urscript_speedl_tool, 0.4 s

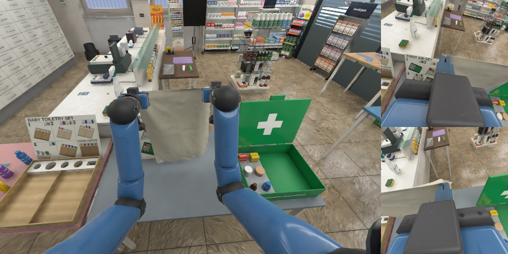R 84 334 574, -8 43 90, 100 0 8, 2. L -205 336 551, -7 34 94, 100 0 8, 2. Base. Camera 1649, 0 68 73, 100 0 0

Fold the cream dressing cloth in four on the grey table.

speedl(in_tool([0.000, 0.000, 0.000, 0.00, 0.00, 0.00]), a=5) # right
rq_move(255) # right
speedl(in_tool([-0.001, -0.001, -0.001, 0.00, 0.00, 0.00]), a=5) # left
rq_move(250) # left
set_base([0.000, 0.000, 0.000])
